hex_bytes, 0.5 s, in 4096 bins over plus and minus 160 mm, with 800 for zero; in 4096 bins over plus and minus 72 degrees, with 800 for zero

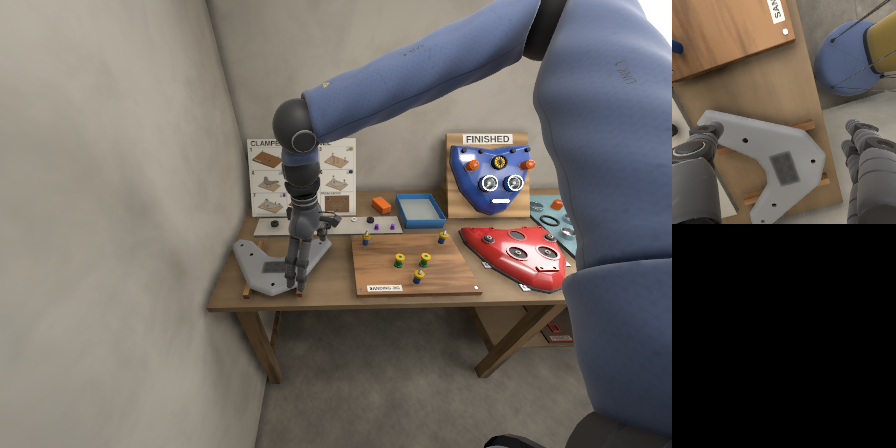R -71 489 451, 1 100 -1, -33 -1 -94, 152, tips 0 -92 176, 15 91 178, -15 91 178. Base. Camera 599, 0 64 77, 100 0 0

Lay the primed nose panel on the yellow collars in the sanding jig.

3C991E8338087FB5F0000800800800800800800800800800800800800
